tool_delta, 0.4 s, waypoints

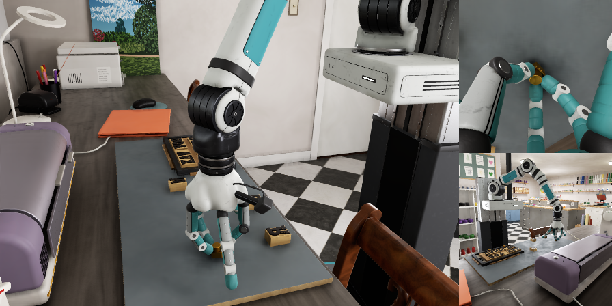R -19 399 551, 0 100 0, -100 0 7, 14, tips 0 -15 146, 108 -35 133, 9 12 146, -8 12 146, -107 -35 135. Base. Camera 436, 0 37 93, 100 -1 0

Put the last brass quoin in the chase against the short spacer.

R495502470500500501486t500503499i494501505m498497499r501497499l500500500
